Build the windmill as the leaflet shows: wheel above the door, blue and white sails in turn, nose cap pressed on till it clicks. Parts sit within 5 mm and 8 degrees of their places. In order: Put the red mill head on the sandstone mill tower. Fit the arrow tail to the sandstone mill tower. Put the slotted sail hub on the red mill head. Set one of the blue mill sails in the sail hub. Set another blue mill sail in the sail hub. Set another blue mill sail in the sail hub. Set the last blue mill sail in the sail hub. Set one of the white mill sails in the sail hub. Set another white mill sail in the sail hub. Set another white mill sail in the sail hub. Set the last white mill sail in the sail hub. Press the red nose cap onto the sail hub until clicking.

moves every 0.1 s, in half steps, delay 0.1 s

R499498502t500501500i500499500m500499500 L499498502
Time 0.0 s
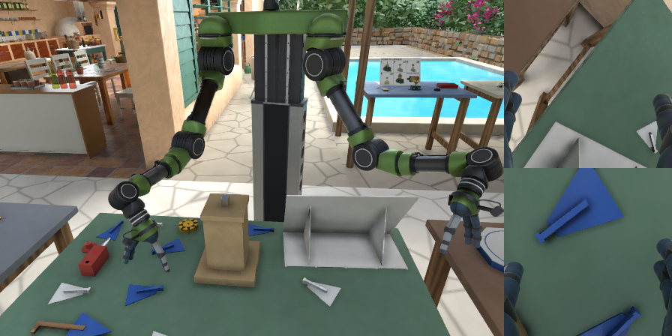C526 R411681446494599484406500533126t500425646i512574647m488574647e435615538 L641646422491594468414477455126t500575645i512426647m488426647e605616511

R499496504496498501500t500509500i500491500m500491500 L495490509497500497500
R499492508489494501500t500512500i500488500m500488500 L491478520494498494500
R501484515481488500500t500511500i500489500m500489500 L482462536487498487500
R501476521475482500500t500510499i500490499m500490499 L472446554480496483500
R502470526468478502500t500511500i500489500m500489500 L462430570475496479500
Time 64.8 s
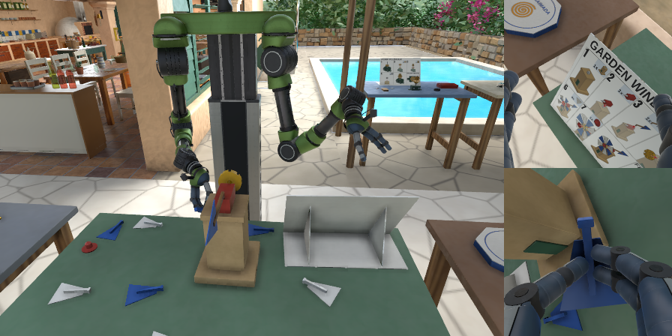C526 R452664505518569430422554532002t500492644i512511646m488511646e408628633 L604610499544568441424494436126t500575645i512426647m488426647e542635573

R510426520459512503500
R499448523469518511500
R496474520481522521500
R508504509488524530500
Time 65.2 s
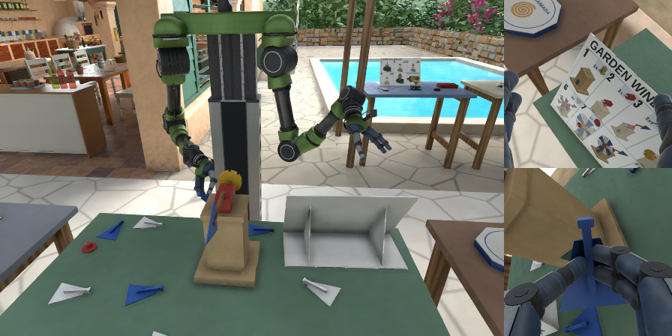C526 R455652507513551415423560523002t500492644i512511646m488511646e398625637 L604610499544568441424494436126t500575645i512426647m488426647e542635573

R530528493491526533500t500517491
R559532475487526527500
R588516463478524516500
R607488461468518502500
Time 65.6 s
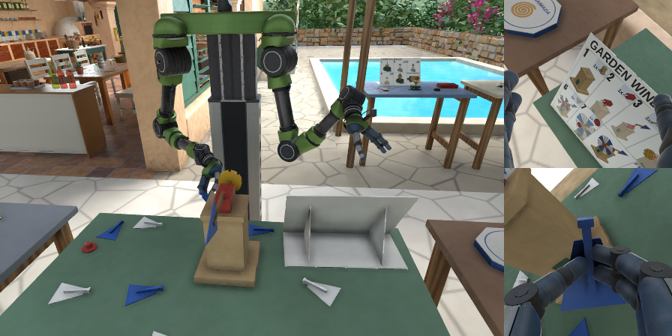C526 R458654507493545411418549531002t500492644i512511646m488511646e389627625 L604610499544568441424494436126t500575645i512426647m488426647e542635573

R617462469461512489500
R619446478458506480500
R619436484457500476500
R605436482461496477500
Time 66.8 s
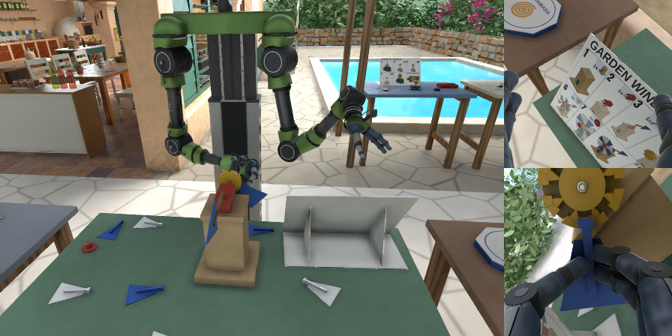C526 R492640496492509401430570512002t500492644i512511646m488511646e411637598 L604610498544568441424494436126t500575645i512426647m488426647e542635573

hold
R496498492501500498500
R496498486503500497500
R495498482
R498498487
R497498491
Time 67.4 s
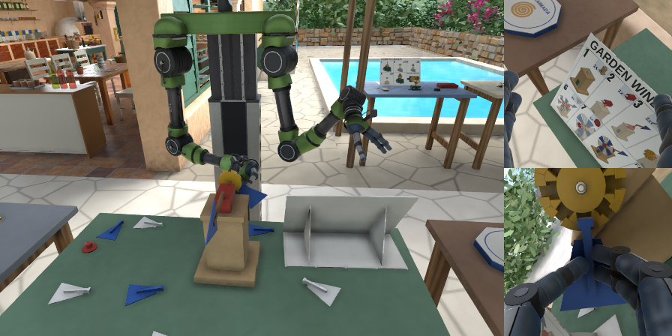C526 R492640494492510401430571513002t500492644i512511646m488511646e412637598 L604610498544568441424494436126t500575645i512426647m488426647e542635573

R496498492t500516492i500482492m500482492
hold
R496496499
hold
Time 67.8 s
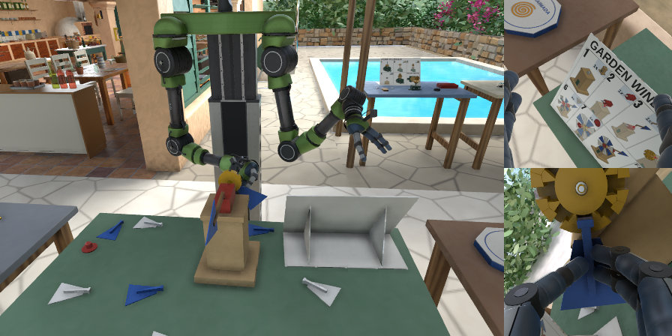C526 R492640492492510401431571513002t500492644i512511646m488511646e412637597 L604610498544568441424494436126t500575645i512426647m488426647e542635573

R496498499498502499500
R499500497494506500500
R499500496489510501500
R500502494489510501500
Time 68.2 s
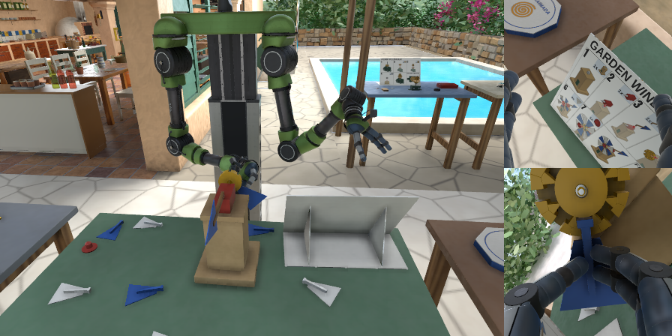C526 R492639492491509401431571513002t500492644i512511646m488511646e413637597 L604610498544568441424494436126t500575645i512426647m488426647e542635573

R500500494489510501500
R499500496
hold
hold
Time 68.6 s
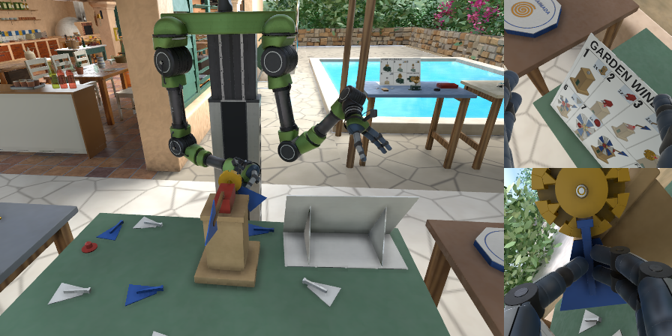C526 R492640491485504401431571513002t500492644i512511646m488511646e416637595 L604610498544568441424494436126t500575645i512426647m488426647e542635573

hold
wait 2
R499500497
R498500493
R497500491
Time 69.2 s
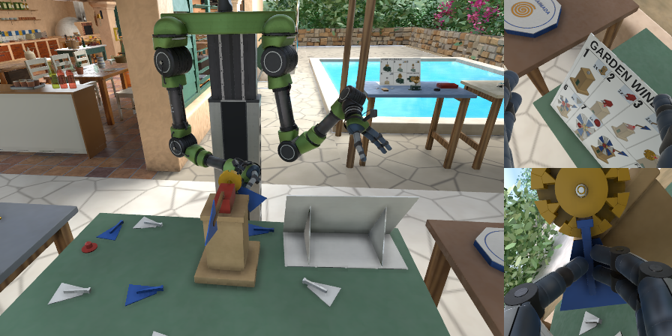C526 R492640490485503401431571513002t500492644i512511646m488511646e417637595 L604610498544568441424494436126t500575645i512426647m488426647e542635573

R496498492
R496498492
hold
R497498497
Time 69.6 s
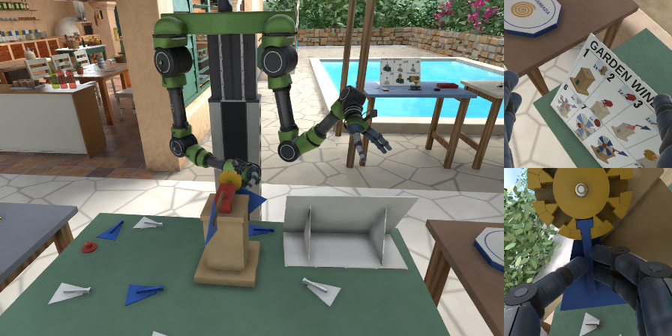C526 R492640489485503401431571513002t500492644i512511646m488511646e417637594 L604610498544568441424494436126t500575645i512426647m488426647e542635573

hold
R498500499
hold
hold
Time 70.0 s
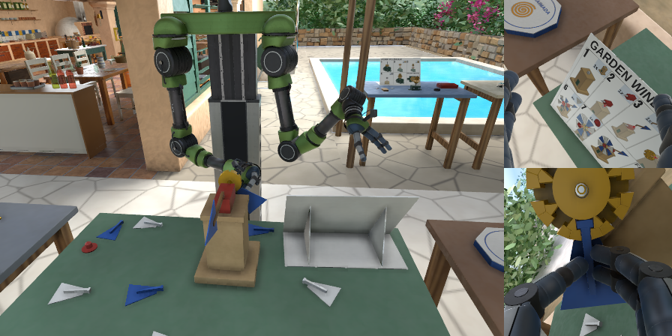C526 R492640488485503401431571513002t500492644i512511646m488511646e417637594 L604610499544568441424494436126t500575645i512426647m488426647e542635573

hold
hold
Rt500512495i500487494m500486494 L510490501
R499498504t500504498i500495498m500495498 L521480499
Rt500499500i500501500m500501500 L541468497
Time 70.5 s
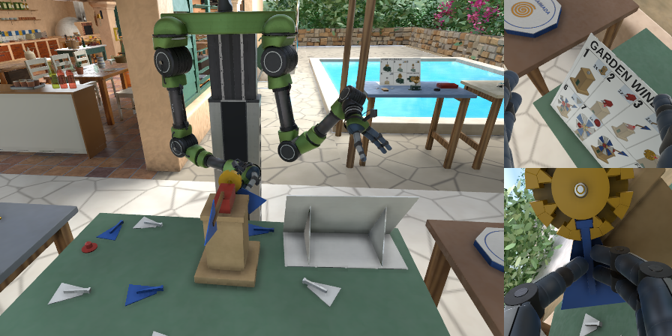C526 R491640488485503401431571513002t500492644i512511646m488511646e418637594 L604610498544568441424494436126t500575645i512426647m488426647e542635573

R499498504t500498500i500502500m500502500 L554458497
R498498506t500497500i500503500m500503500 L563452495
R499498508t500497500i500504500m500504500 L564450496
R501498517t500494500i500505500m500504500 L558454496
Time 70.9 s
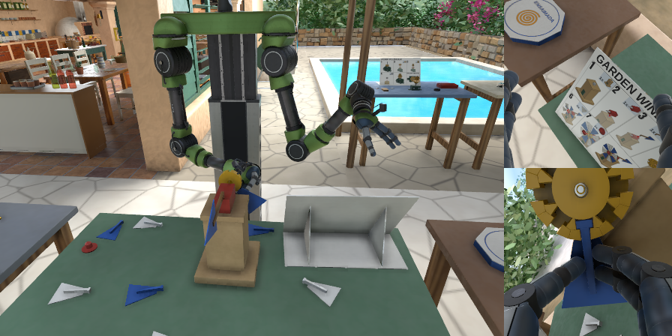C526 R492640488485503401431571513007t500489645i512513646m488513647e417637594 L612604497544568441424493436126t500575645i512426647m488426647e552633569

R502498532i500503500 L547460498
R509498564506504496500m500502500 L528474499
R515502589512508489500
R517510583522512484500m500499500
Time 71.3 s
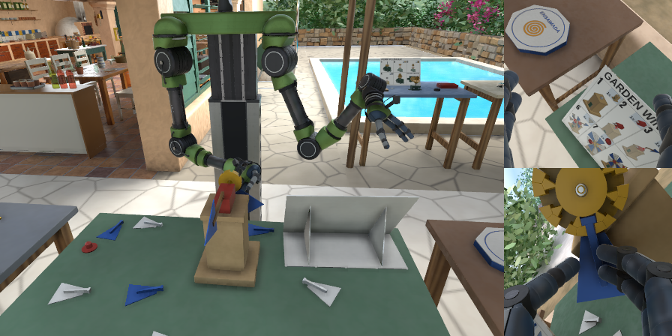C526 R492640493485504401432572513017t500483645i512517646m488517647e416637595 L621598497544568441424493436126t500575645i512426647m488426647e562629565

R514522559532516481500t500499501m500499500
R515530532538516479500
R513534517541518478500 L499498502
R516536509544516476500
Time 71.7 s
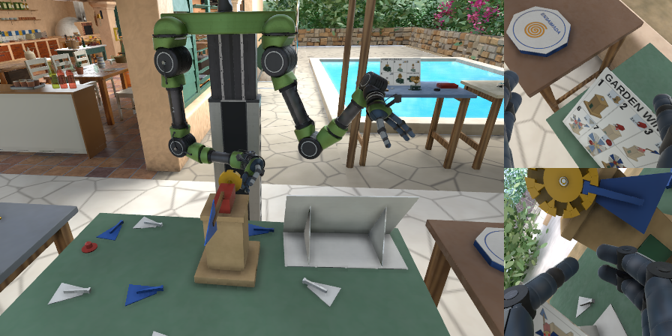C526 R495643504478520404440575529018t500482646i512517646m488517647e416637595 L621597497544568441424494436126t500575645i512426647m488426647e562628565

R514536509544516476500
R515536507543516478500
R514536509543516478500
R515536507543516478500
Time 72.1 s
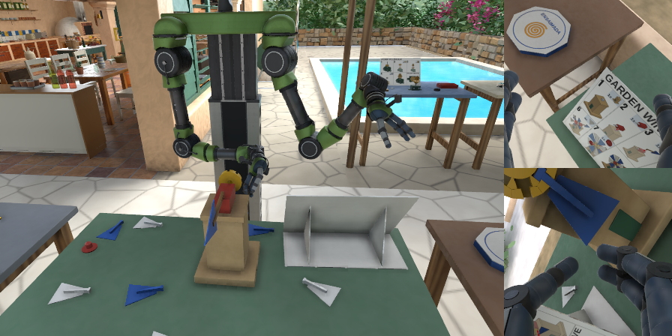C526 R497650505474545415453572552018t500482646i512517646m488517647e422637592 L621597497544568441424494436126t500575645i512426647m488426647e563628565

R515536507544516476500
R515534505541516478500
R513534506541518478500
R513534506541518478500
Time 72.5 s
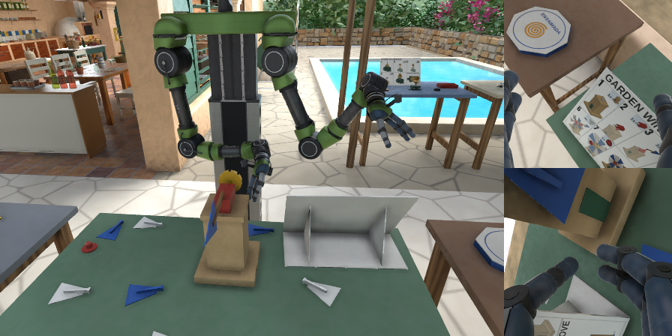C526 R500656506474567430467562572018t500482646i512517646m488517647e428636590 L621597497544568441424494436126t500575645i512426647m488426647e563628565

R513536506544516476500
R513536504544516476500
R513536504544516476500
R513534504541516478500
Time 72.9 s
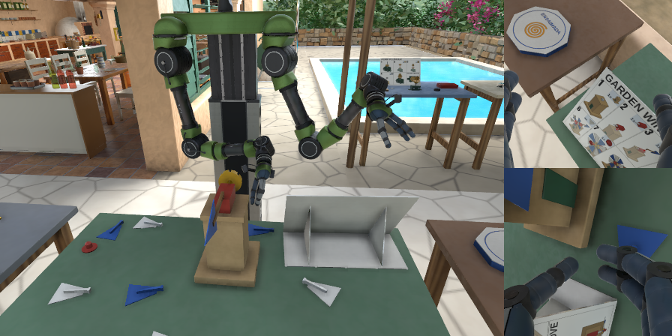C526 R502663507478584451482546587018t500482646i512517646m488517647e433635587 L621597497544568441424494436126t500575645i512426647m488426647e562628565

R513536506541516478500
R511536504541516478500
R511536504544516476500
R511538504542518476500
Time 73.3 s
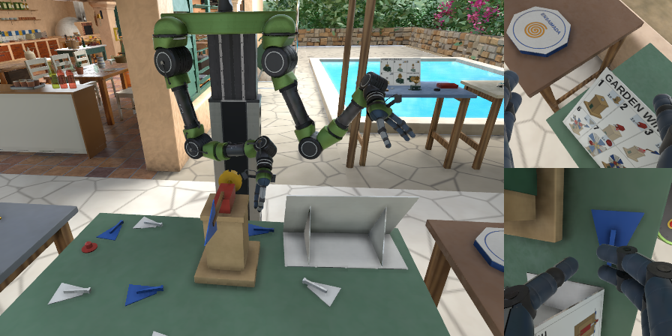C526 R504669508486595474494526596018t500482646i512517646m488517647e437634583 L621597497544568441424494436126t500575645i512426647m488426647e562628565

R511542504541518478500
R511550506534514480500
R507556504526510485500
R504544506516506490500
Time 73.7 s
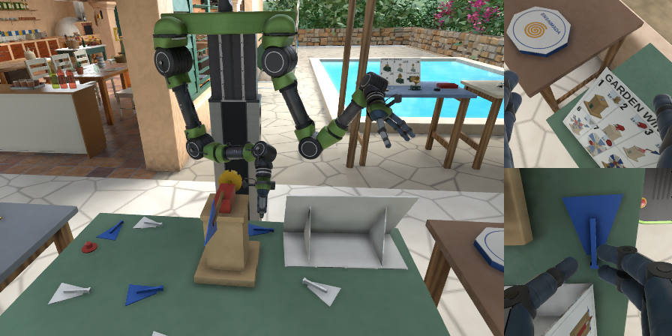C526 R507677509496600497506503600018t500482646i512517646m488517647e440633578 L621597497544568441424494436126t500575645i512426647m488426647e562628565

R501524503
hold
hold
hold
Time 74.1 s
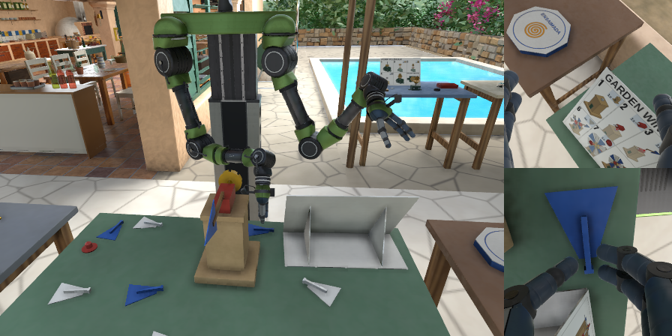C526 R508682510500600504508496600018t500482646i512517646m488517647e440633577 L621597497544568441424494436126t500575645i512426647m488426647e562628565

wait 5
R499524502
R499548502500502500500
R499562504
R499558504
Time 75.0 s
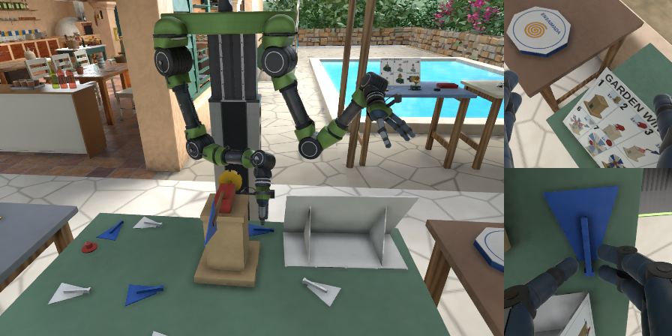C526 R508685510500600504508496600018t500482646i512517646m488517647e440633577 L621597497544568441424494436126t500575645i512426647m488426647e562628565

R499546504
R499532502
R499518502
hold
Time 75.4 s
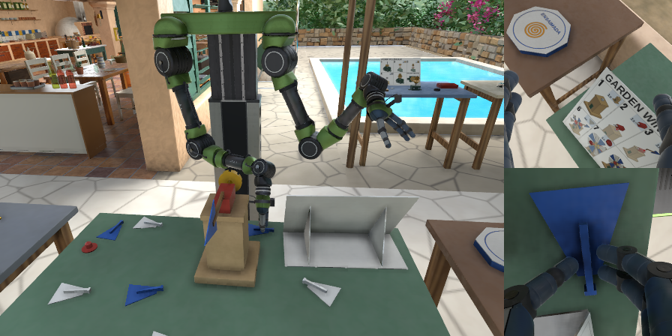C526 R508694510500600504509496599018t500482646i512517646m488517647e440633577 L621597497544568441424494436126t500575645i512426647m488426647e562628565

hold
Rt500499500 L497498501
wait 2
Rt500504500i500495500m500495500
hold
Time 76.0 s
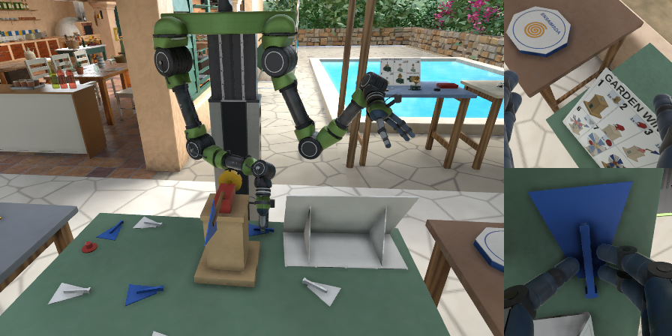C526 R508695510500600504509496600017t500483645i512517646m488517647e440632577 L621597497544568441424494436126t500575645i512426647m488426647e562628565

Ri500495500m500495500
Rt500504500i500495500m500495500
Rt500504500i500495500m500495500
Ri500499500m500499500
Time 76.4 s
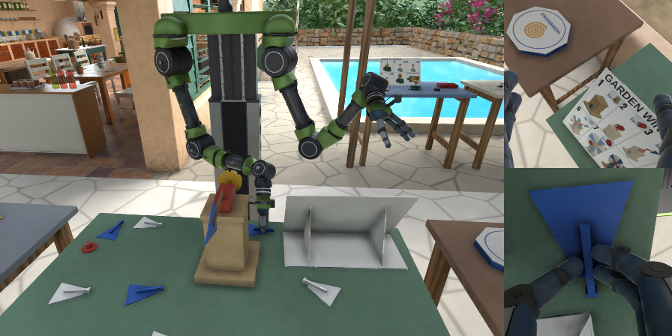C526 R508695510500600504509496600007t500487645i512511647m488511647e440632577 L621597497544568441424494436126t500575645i512426647m488426647e562628565

hold
Rt500506497i500493497m500493497
R497502503t500514493i500487494m500486494
Rt500519490i500482492m500482492
hold
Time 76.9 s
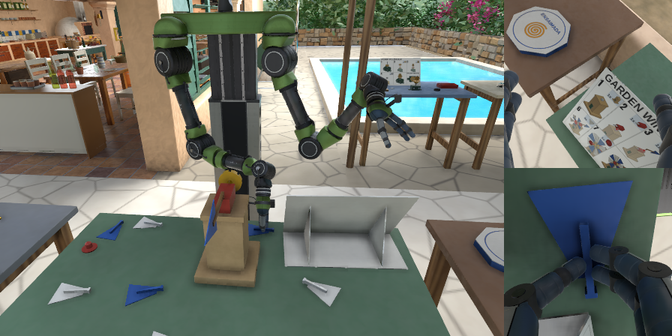C526 R508695510500600504509496600002t500490644i512509646m488509646e440633577 L621597496544568441424494436126t500575645i512426647m488426647e562628565

Ri500484493
R497492501
R497476501
R495446503496498501500
R489410507488496504500
R479396512480494510500
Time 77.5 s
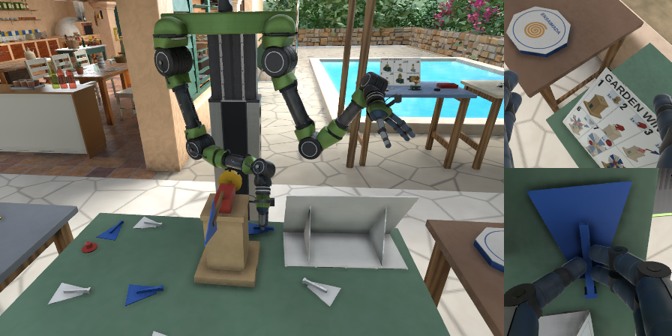C526 R508692510500600504509496600002t500490644i512509646m488509646e440633577 L621597496544568441424494436126t500575645i512426647m488426647e562628565

R467406517469492517500
R458428520462490519500
R455446521457488522500
R453452521455488521500
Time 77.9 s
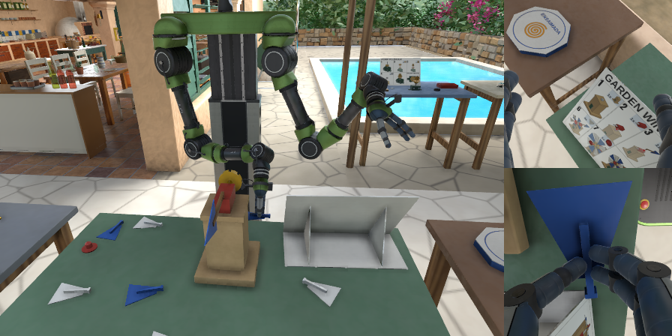C526 R503677511493599489505511599002t500490644i512509646m488509646e436634582 L621597497544568441424494436126t500575645i512426647m488426647e562628565

R454452519455488521500
R455446515454490519500
R458440514453492516500
R459434510451492515500
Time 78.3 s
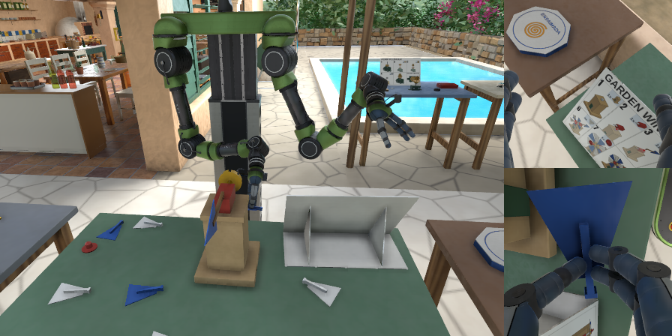C526 R496669514484592464496535593002t500490644i512509646m488509646e428636589 L621597497544568441424494436126t500575645i512426647m488426647e562628565

R460430506451492515500
R460426501453492516500
R459424497453492516500
R459422495454490519500
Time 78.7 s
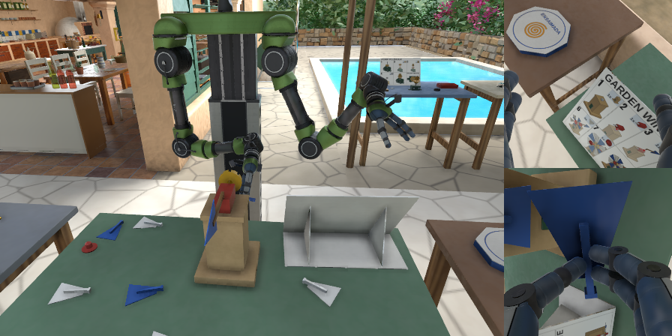C526 R489657514480578440488558580002t500490644i512509646m488509646e419637593 L621597497544568441424494436126t500575645i512426647m488426647e563628565

R459422491455488521500
R461422491456488524500
R459422491456488524500
R459422491456490524500
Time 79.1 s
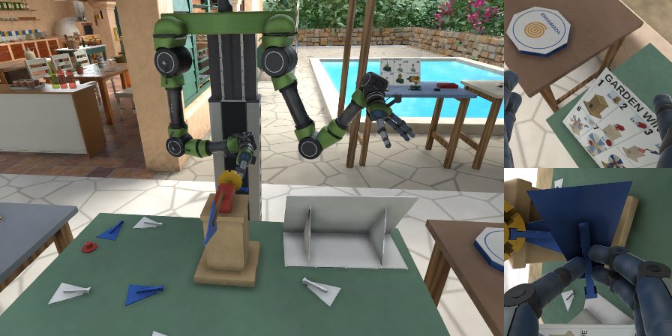C526 R483644512477558422476574562002t500490644i512509646m488509646e411637596 L621597497544568441424494436126t500575645i512426647m488426647e563628565

R459424491456490524500
R458426488455492523500
R456432488455492523500
R455438483453492522500
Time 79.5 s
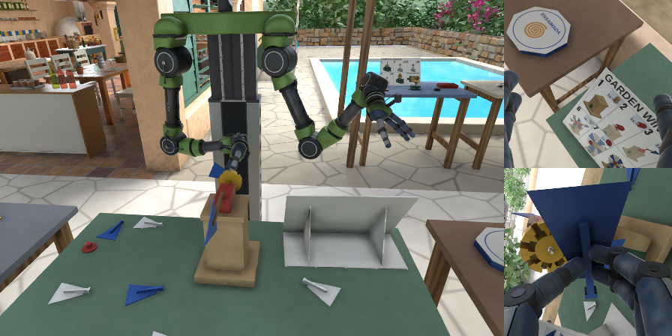C526 R477631510475534409463583541002t500490644i512509646m488509646e404636600 L621597497544568441424494436126t500575645i512426647m488426647e563628565

R456446479455492523500
R460458468462492521500
R467474451471492518500
R476486450481494513500
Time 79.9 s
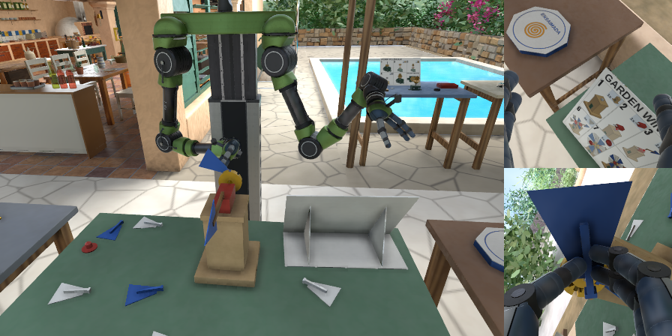C526 R470621506477508403451585518002t500490644i512509646m488509646e398634605 L621597497544568441424494436126t500575645i512426647m488426647e563628565

hold
hold
R497498497499500502500
hold
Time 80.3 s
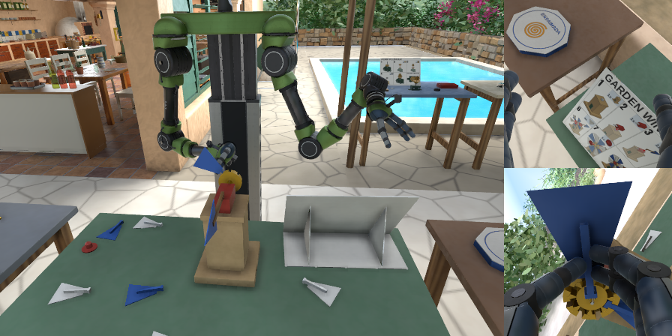C526 R467620499479499402446584510002t500490644i512509646m488509646e400634607 L621597496544568441424494436126t500575645i512426647m488426647e563628565

hold
R497498503
R499498502499500502500
R503494499501502511500
R506488494501504521500
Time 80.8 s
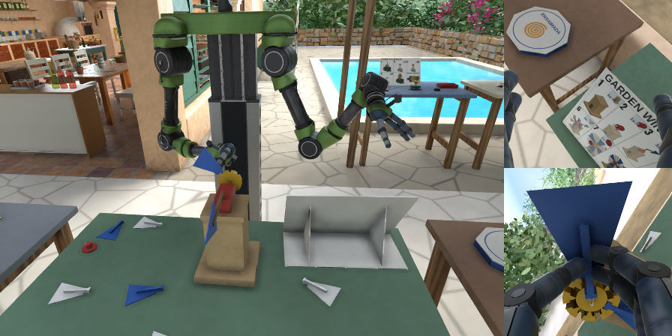C526 R467619499479499402445583511002t500490644i512509646m488509646e400635607 L621597497544568441424494436126t500575645i512426647m488426647e563628565

R508484490503506528500
R508484490505506531500
R505488491503504522500
R501494492502502513500
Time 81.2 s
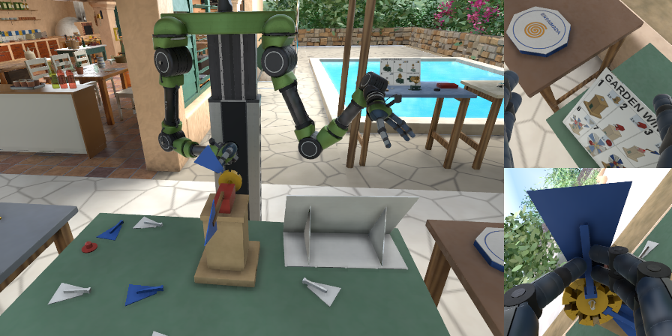C526 R468618497476497403435575513002t500490644i512509646m488509646e401635606 L621597497544568441424494436126t500575645i512426647m488426647e563628565

R498498493
R496498494
R499500496
hold
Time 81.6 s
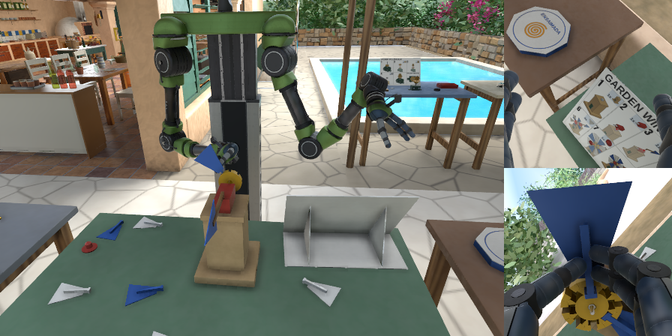C526 R469617496476496403431571515002t500490644i512509646m488509646e402635606 L621597497544568441424494436126t500575645i512426647m488426647e563628565

R501500498502498501500
R498500499503496499500
R496498499507492498500
R494498498509490499500
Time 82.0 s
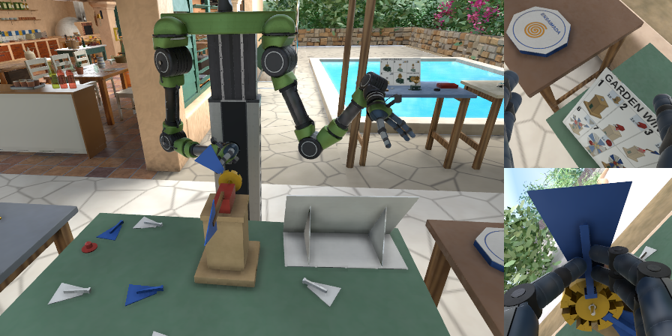C526 R469617495477497403431571515002t500490644i512509646m488509646e403635606 L621597496544568441424494436126t500575645i512426647m488426647e563628565

R493496496511490499500
R494496494509490499500
R495496496
hold
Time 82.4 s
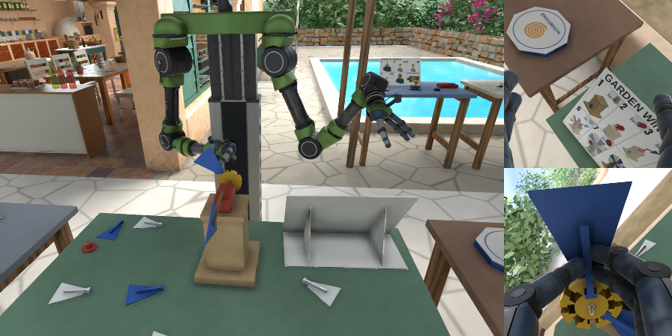C526 R468617494482503402430570515002t500490644i512509646m488509646e401635608 L621597497544568441424494436126t500575645i512426647m488426647e563628565

hold
hold
hold
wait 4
R496498499
